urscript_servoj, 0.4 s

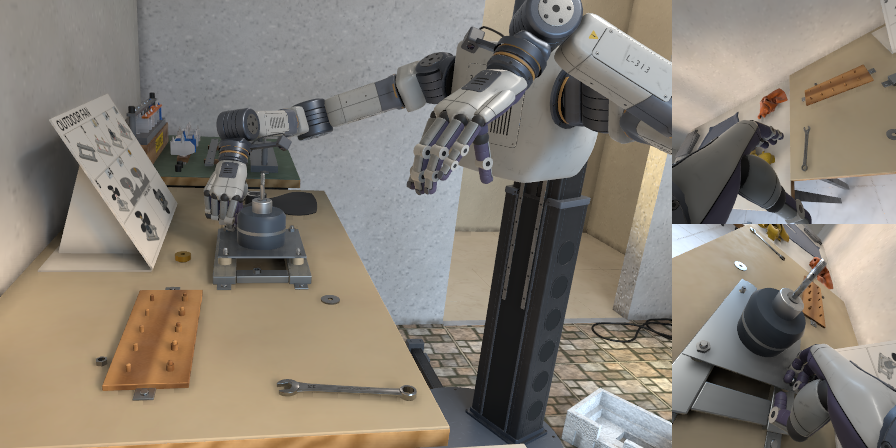R joints 55 48 -57 88 80 -61 -22, 600 -221 30, -2 -3 -100, 61 79 -3, 6, tips 20 33 106, 18 63 107, 7 44 74, -10 41 66, -21 39 60. L joints 72 64 -47 112 68 -89 38, 543 316 258, 0 0 -100, -100 4 0, 96, tips 15 12 123, 21 -106 124, 4 -106 125, -13 -107 122, -28 -104 102. Torso joints 662. Base. Camera 1068 815 414, -55 -78 -31, -83 56 6
servoj([0.9578, 0.8312, -0.9967, 1.5332, 1.3924, -1.0710, -0.3915]) # right
rq_move(239) # right
set_thumb([0.020, 0.033, 0.106]) # right
set_index([0.018, 0.063, 0.107]) # right
set_middle([0.007, 0.044, 0.074]) # right
set_ring([-0.010, 0.041, 0.066]) # right
set_little([-0.021, 0.039, 0.060]) # right
servoj([1.2542, 1.1183, -0.8261, 1.9582, 1.1894, -1.5459, 0.6549]) # left
rq_move(0) # left
set_thumb([0.015, 0.012, 0.123]) # left
set_index([0.021, -0.106, 0.124]) # left
set_middle([0.004, -0.106, 0.125]) # left
set_ring([-0.013, -0.107, 0.122]) # left
set_little([-0.028, -0.104, 0.102]) # left
set_torso([0.662])
set_base([0.000, 0.000, 0.0000])

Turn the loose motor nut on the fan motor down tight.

servoj([1.0060, 0.7654, -1.0090, 1.4151, 1.3873, -1.1198, -0.4318]) # right
rq_move(234) # right
set_thumb([0.018, 0.031, 0.106]) # right
set_index([0.018, 0.064, 0.108]) # right
servoj([1.2587, 1.1050, -0.8314, 1.9508, 1.1817, -1.5522, 0.6563]) # left
set_base([0.000, 0.000, -0.0004])
